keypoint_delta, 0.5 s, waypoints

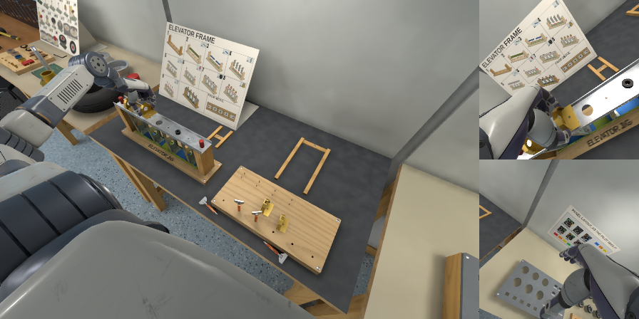R 580 142 -54, 0 100 0, 56 0 83, 96, tips 15 -12 123, 21 106 124, 4 106 125, -13 107 122, -28 104 102. L -347 500 631, -1 100 -4, -57 -4 -82, 27, tips 15 -18 124, 15 -75 125, 7 -45 63, -10 -43 56, -22 -42 51. Base. Camera 699, 0 79 62, 100 0 0

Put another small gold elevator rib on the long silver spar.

R500500499 L489503507510500513492498489t501488498i501512498m500500500r500501500l500500500 B500500500
